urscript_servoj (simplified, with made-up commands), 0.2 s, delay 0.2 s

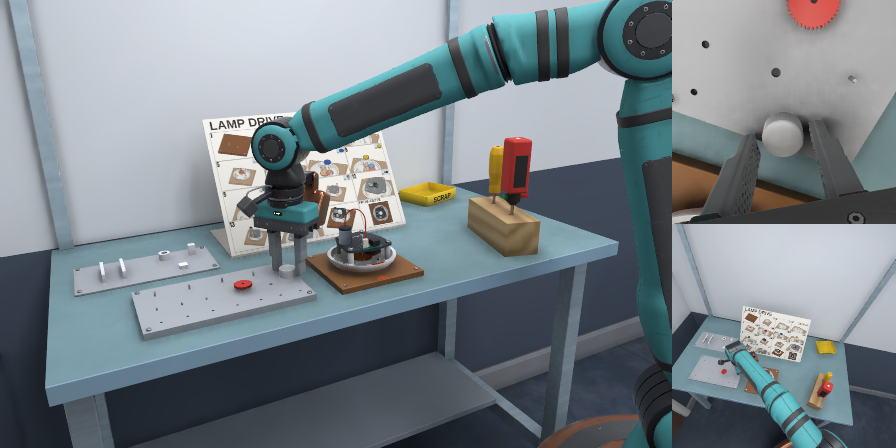R joints 0 9 102 0 68 102, 732 5 29, 0 0 -100, 98 -20 0, 40. Base. Camera 369 840 410, 29 -90 -32, -95 -30 -3
servoj([-0.0061, 0.1650, 1.7887, 0.0049, 1.1837, 1.7794])
rq_move(163)
set_base([0.000, 0.000, 0.0000])

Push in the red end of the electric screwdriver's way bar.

servoj([0.0062, 0.1179, 1.7329, 0.0031, 1.2796, 1.7138])
